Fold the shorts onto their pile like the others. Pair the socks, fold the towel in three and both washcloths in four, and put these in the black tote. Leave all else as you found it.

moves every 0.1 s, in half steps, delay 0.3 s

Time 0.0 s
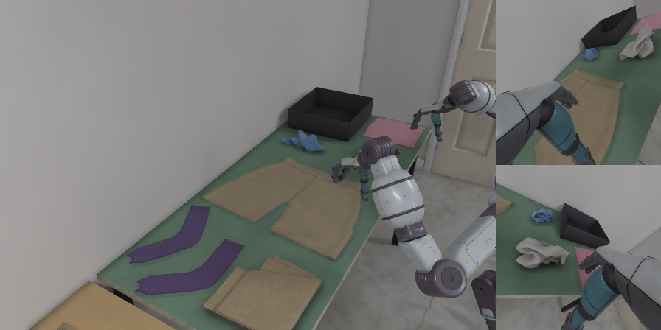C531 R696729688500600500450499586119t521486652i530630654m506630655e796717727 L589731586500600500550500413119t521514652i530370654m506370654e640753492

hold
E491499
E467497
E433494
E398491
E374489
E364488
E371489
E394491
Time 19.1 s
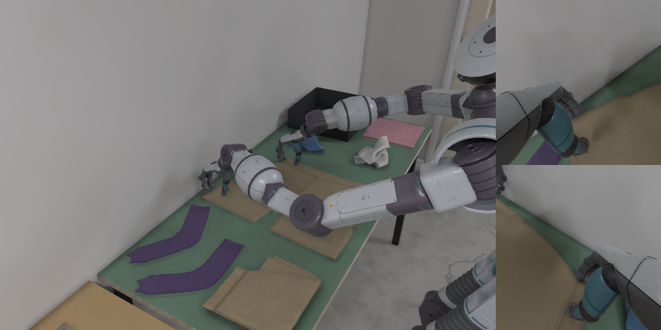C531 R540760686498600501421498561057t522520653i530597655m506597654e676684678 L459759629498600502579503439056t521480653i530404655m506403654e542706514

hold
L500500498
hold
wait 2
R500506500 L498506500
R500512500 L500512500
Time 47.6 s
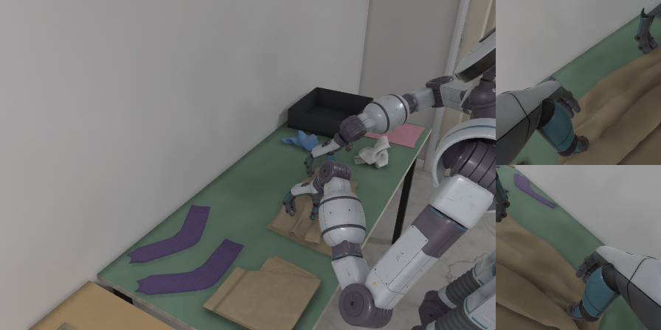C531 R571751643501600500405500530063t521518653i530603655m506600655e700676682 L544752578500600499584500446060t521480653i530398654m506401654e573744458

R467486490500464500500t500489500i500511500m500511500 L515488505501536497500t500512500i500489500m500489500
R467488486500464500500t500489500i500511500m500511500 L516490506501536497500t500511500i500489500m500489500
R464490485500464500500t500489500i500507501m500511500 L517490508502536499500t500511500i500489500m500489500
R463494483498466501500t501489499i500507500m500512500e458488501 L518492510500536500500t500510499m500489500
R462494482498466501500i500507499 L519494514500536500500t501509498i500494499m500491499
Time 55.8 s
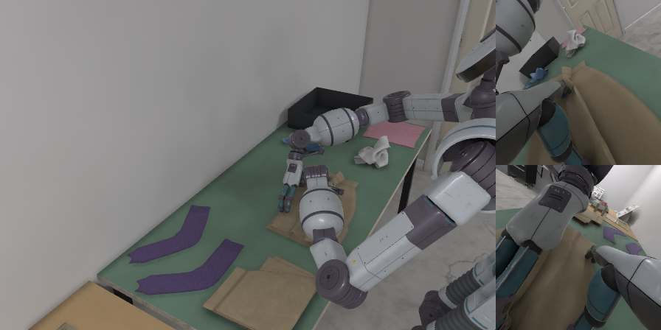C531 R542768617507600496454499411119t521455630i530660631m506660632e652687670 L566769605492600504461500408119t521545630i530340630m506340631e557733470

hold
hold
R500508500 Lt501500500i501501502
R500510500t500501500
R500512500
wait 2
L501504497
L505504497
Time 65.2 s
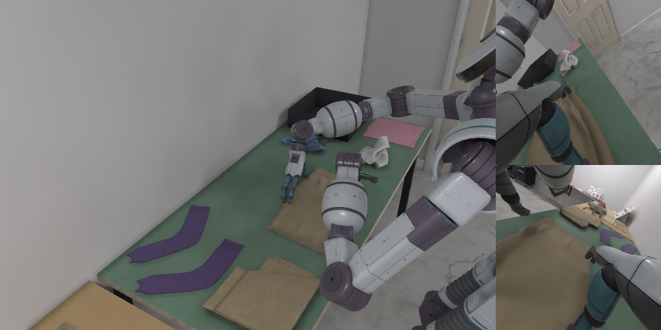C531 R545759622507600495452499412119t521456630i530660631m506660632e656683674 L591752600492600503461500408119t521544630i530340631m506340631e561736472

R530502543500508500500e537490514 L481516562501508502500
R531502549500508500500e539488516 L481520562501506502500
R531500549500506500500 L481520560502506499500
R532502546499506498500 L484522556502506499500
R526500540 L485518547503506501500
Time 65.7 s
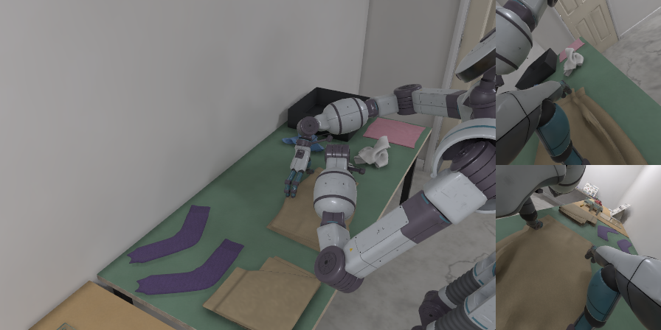C531 R551759631507600495447499415119t521455630i530660631m506660631e665682677 L586754616492600503457499410119t521544630i530340631m506340631e559735487

R521500532500504500500 L489516535501504502500
R514500522 L492512522
hold
hold
hold
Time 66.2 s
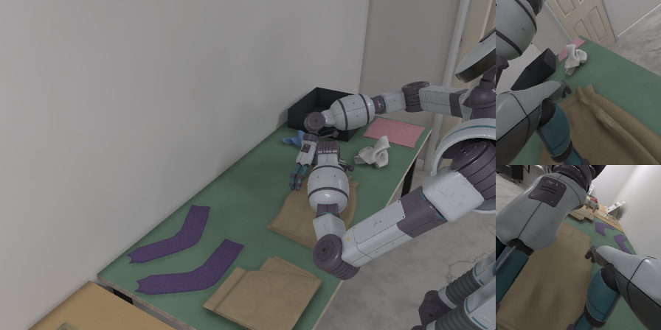C531 R558759642507600494444499417119t521455630i530660631m506660631e674680679 L582759629492600504452500412119t521544630i530340631m506340631e559733498

hold
hold
hold
hold
L502500499
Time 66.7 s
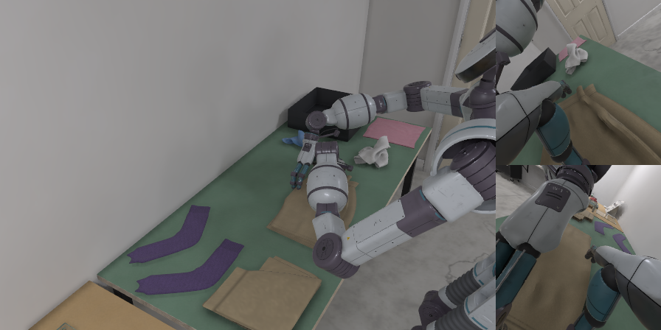C531 R558759643507600495443499418119t521455630i530660631m506660631e675680680 L581759630492600504452500412119t521544630i530340631m506340631e559733499

hold
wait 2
R500514500 L506514494500488500500
R499526498 L511528488500474500500
R501536497e492510495 L514538481500466500500
R499530498 L514532484500466500500
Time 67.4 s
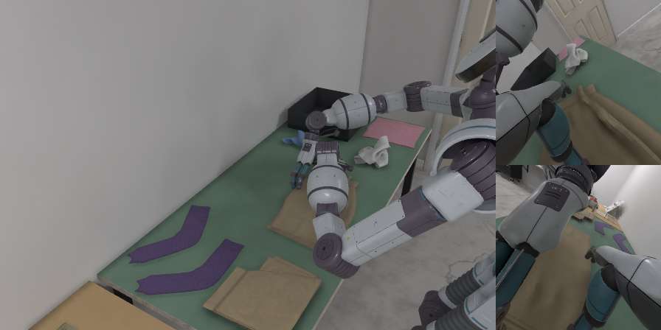C531 R558759643506600495443499418119t521455630i530660631m506660631e675680680 L582759630492600504452500412119t521544630i530340631m506340631e560733499

R499518498 L510520489500478500500
hold
hold
hold
hold
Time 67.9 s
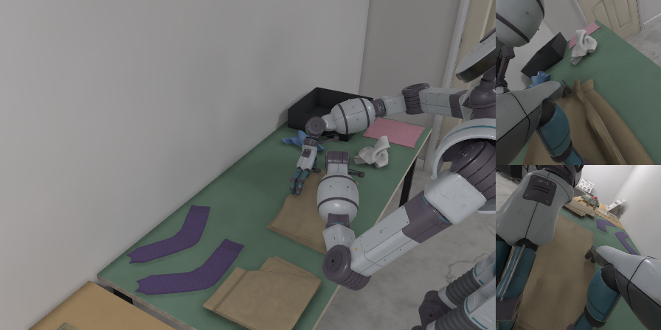C531 R558766643507600494443499418119t521455630i530660631m506660631e673683678 L585766626492600502475500403119t521544630i530340631m506340631e567740493

R501512502 L500514500
R501522502 L500524500
R500522500 L500522500
Rm499499501
Rm498498502
hold
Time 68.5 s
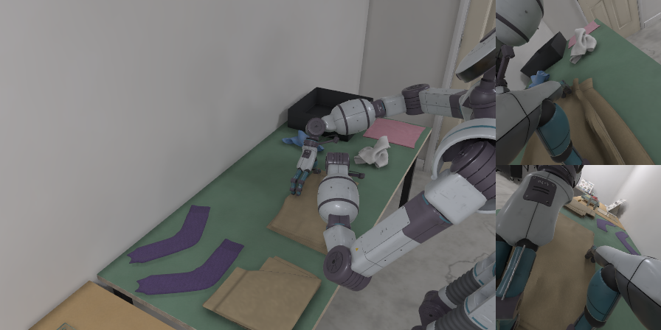C531 R558768643506600494443499418119t521455630i530660631m507661630e673684678 L585769626492600502474500403119t521544630i530340630m506339631e567741492

Rt500501501m497498502 Li501501501
Rm497497502 L500506500t501500500i501502501m500501501
R501512502
R499514503m497497503
Rm497497503
Rt499502501m497496503
hold
Rm496495503
Lm499502501
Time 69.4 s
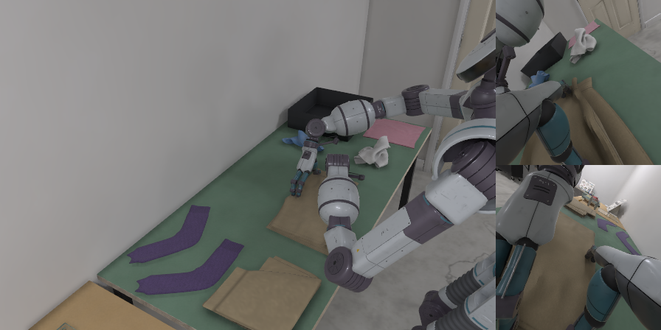C531 R558768643506600495444499417119t522455629i530660631m507662631e673684678 L585769627491600503474501403119t521545630i530340630m506339631e568741492

Rt499502502m496495503 L502506499i501502502
Rm497494503 L505506497
Rm497494503 L508506495
Rt499503502 L513506491
Rt498503502 L516506488i502503502m501502501
Rm497494503 L517506486
L517506486t502500501m502501501
L520506487m503501501
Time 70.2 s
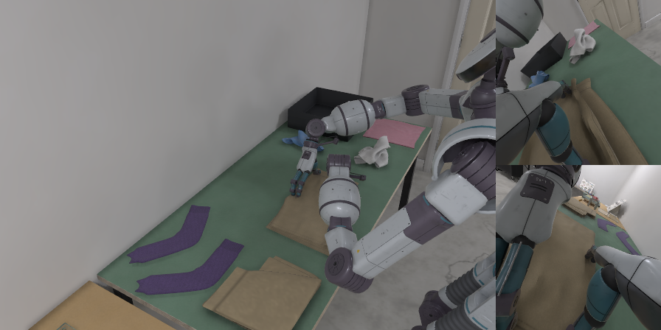C531 R558768643506600495444499417119t522455629i530660631m506661631e673684678 L586769626491600503475501403119t521545630i529340630m504340631e568742491

L520508487i502502501
Rm497494504 L520508487t502499500
Rt498504503 L519508485
L519508485
L517506486
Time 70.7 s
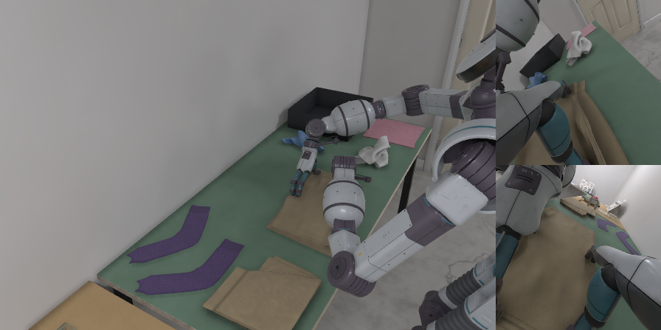C531 R558768643506600495444499417119t522455629i530660631m506661631e673684678 L590769623491600503475501403119t521545630i530341631m505340631e570743489

L520506487t502500500
Rt497504503 L520508487
L519508485
L517506486i501500501
Rt497505503 L519506485m502502501
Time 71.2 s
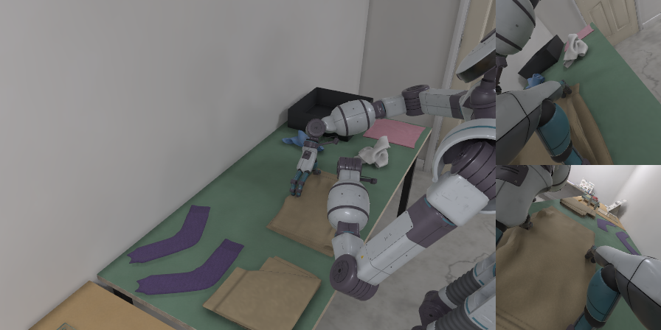C531 R558768643506600495444499417119t522455629i530660631m506661631e673684678 L595769619491600503475501403119t521544630i530341630m506339631e571744486

L520506487i500499500
L519506488m502503501
L519506488i499500500
L520504487t500501500m505504502
L517502486t499501499i499499499
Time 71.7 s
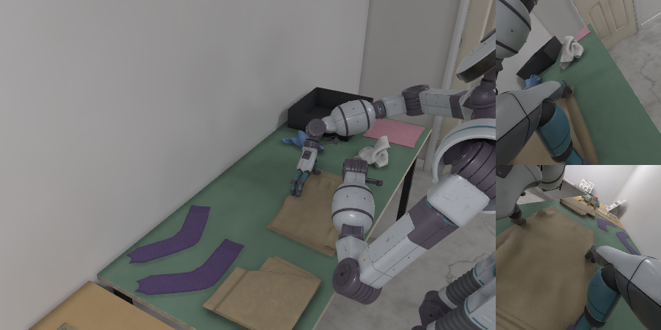C531 R558768643506600495443499418119t521455630i530660631m505660631e673684678 L599769616491600503475500403119t522544630i531341631m505338631e573746484

Rm498494503 L517500489
Rt498503502 L515498490t499500500
L513496491
R501514502m499495503 L509496492m498499499
L508498495m498498499
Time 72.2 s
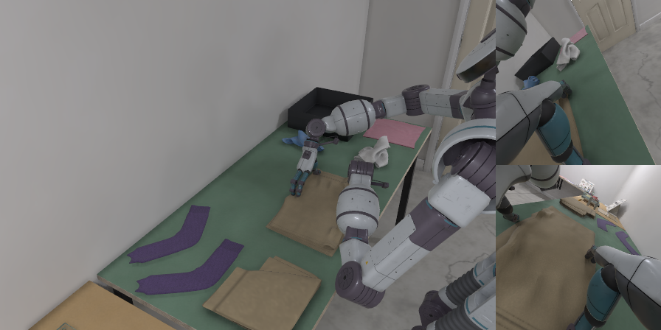C531 R558768643506600495443499418119t521456630i530660631m505660632e673684678 L604769613491600503475500403119t522545630i530340631m508341632e575747482

Rt499502502 Lm498498499
Rm499496503 L503500501
hold
hold
Rm499496502 L498502501
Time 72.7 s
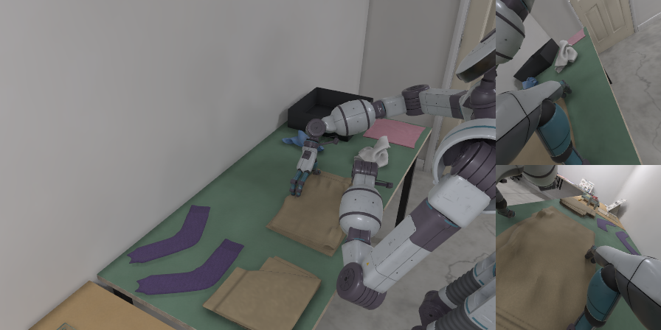C531 R558768643506600495443499418119t521456630i530660631m505660632e673684678 L606768611491600502474500403119t521545630i530340630m506340632e576747481

hold
Rt499502502
Rm499497502 L497502502
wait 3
L491482489500502500500
Rt500503502 L482460476500504500500
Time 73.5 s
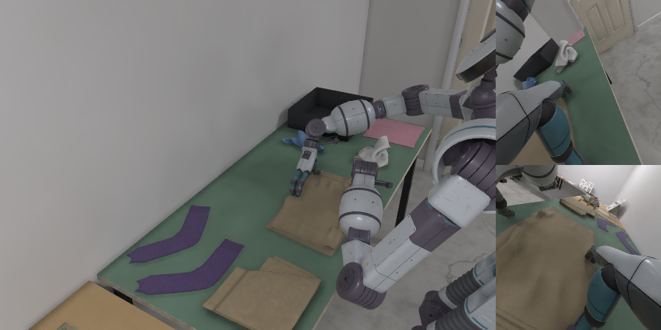C531 R558768643506600495443499418119t521455630i530660631m506660632e673684678 L606768611491600502474500403119t521545630i530340630m506340631e575747481

Rm499497502 L475446469500504500500
L475448469500504500500
Rm499498502 L476448470500504500500
L477452472499504498500
L485468484499504498500
L493490493
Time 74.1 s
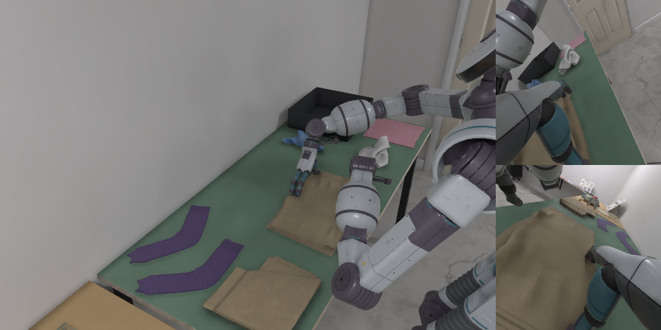C531 R558768643506600495443499418119t521456630i530660631m506660631e673684678 L602759605491600503472500404119t521545630i530340630m506340631e570744478

hold
Rt499502501
L499500503
hold
hold
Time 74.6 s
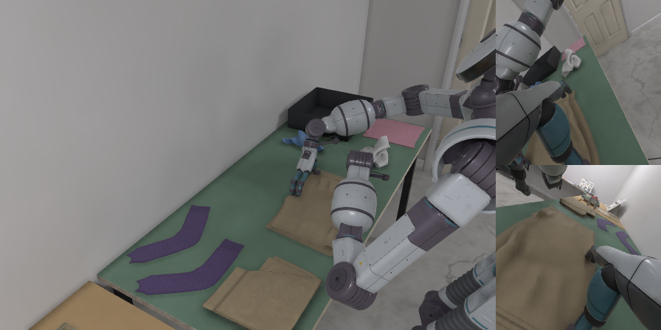C531 R558768643506600495443499418119t521456630i530660631m506661631e673684678 L599752601492600503469501405119t521545630i530340630m506340631e566741475

Rt500501501
L499500503
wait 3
R507496496500504500500 L492498498
R510478489503508501500 L483494496
R516452480504512502500m500497501 L473490491499498498500
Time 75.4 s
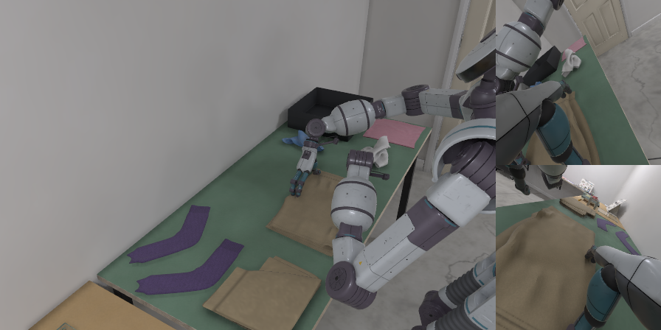C531 R558768643506600495443499418119t521455630i530660631m506660631e673684678 L600752602492600503469500405119t521545630i530340630m506340631e566741476

R519430474506514506500m500499500e543456520 L469486489
R522424474507518507500t500499499m501502498 L461484484499496498500
R521432477506522506500 L457482485
R520448483502528503500 L455484486498498497500
R517458486499532503500 L455484486498498497500
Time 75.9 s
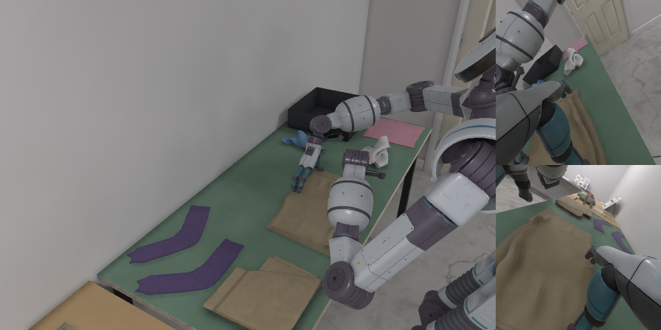C531 R561760640503600498438500422119t521457631i530660631m505657633e680679681 L595750600492600503470500405119t521545630i530340630m506340631e564739474

R517464489498532501500 L454484484498496497500
R517466489500532500500 L457482485
R517468489500532500500 L455482486499498498500
R515472490500534500500e527480504 L454482484499498498500
R513474491500534500500e524482504 L454482484500496496500
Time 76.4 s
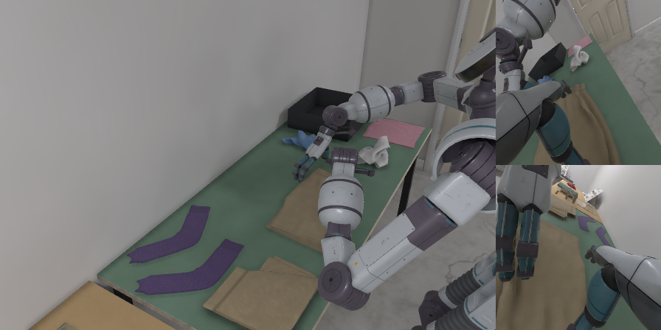C531 R565746635500600500421500439119t521456630i530660631m506660631e691671684 L584745596495600502472500404119t521545630i530340630m506340631e559735469

R512476492500534500500 L455484486
R512478492500532500500 L455484486499498498500
R510482494500532500500 L457482485499498498500
R508486495500532500500 L454480484498496497500
R508490495500534500500 L454482484
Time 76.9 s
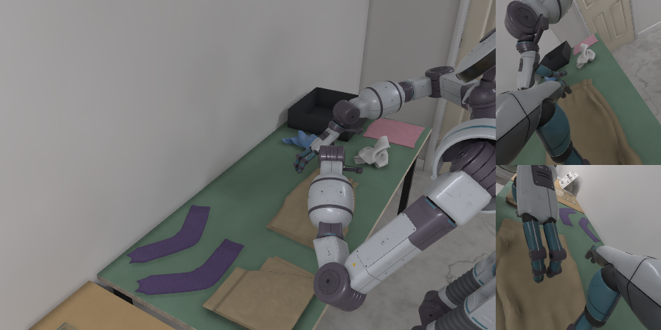C531 R569738633500600500406500465119t521456630i530660631m506660631e697667685 L573741593497600501475501403119t521545630i530340630m506340631e555730465

R505492497500532500500 L458484487499498498500
R503494498500528500500 L464486488499498498500
R502498499502520499500 L472490490
R502500499502514499500 L480492494499498498500
L489496498
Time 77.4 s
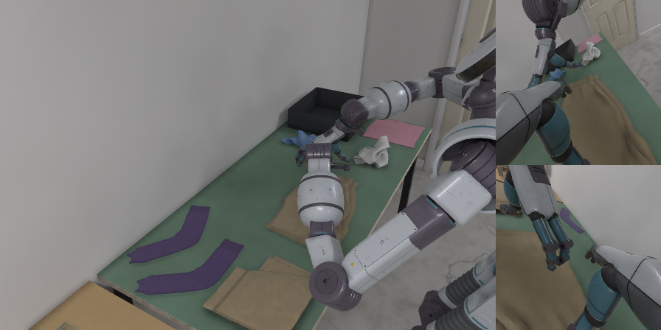C531 R571735632500600500400500493119t521456630i530660631m506660631e700667684 L562736589499600500477500403119t521545630i530340630m506340631e551726461

hold
R500500500501500502500
hold
hold
hold
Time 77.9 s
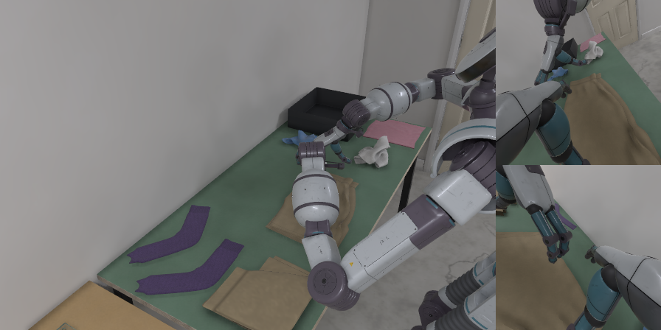C531 R571734632500600500400500504119t521456630i530660631m506660631e699669684 L557734587500600500478500403119t521545630i530340630m506340631e550724460

hold
hold
hold
L502500499
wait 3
Lt500499501i500502502
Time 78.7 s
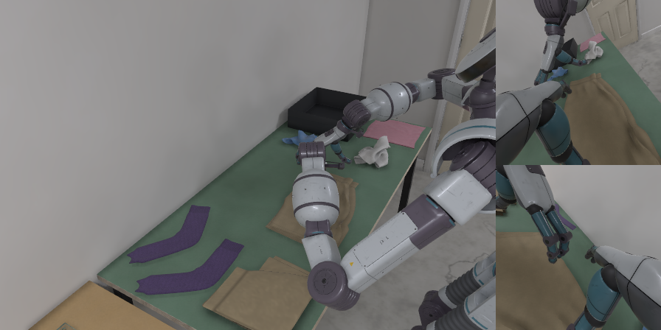C531 R571734632500600500400500504119t521456630i530660631m506660631e700669684 L557734587500600500478500403119t521545630i530340630m506340631e550724460

Lt500494507i500508509m500504505
Lt503486513i500516515m500508510
Lt501477517i500523518m500520517
Lt501476515i500522515m500522517
Lt501483509i500516509
Lt502490504m500513507
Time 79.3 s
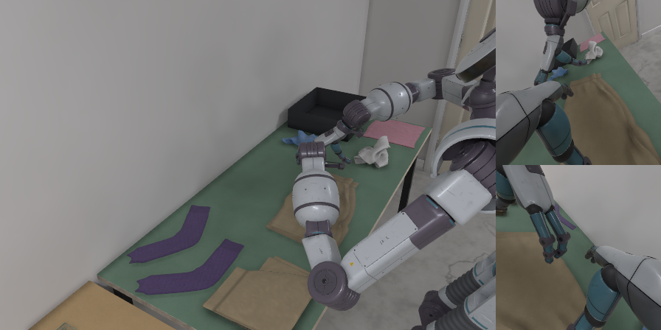C531 R571734632500600500400500504119t521456630i530660631m506660631e700669684 L557734587500600500478500403119t523536639i530350641m506345638e550724459

Lt499496501
hold
hold
Rt501503504i500495506m500498503
Rt501512512i500486514m500491510
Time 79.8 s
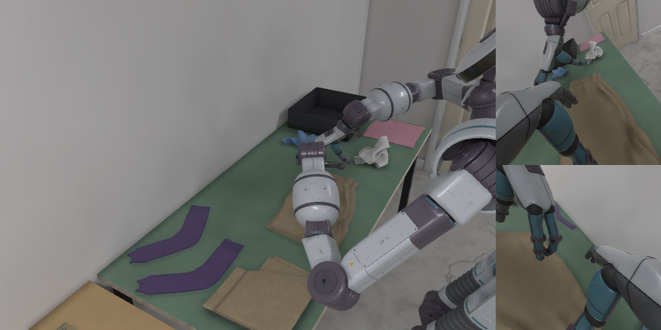C531 R571734632500600500400500504119t521456630i530660631m506660631e700669684 L557734587500600500478500403119t523514652i530370653m506369654e550724459

Rt500521518i500479519m500483516
Rt501525517i500478516m500479517
Rt503519510i500486508m500479513
Rt500512504i500488505m500485508
Rt499505502
hold
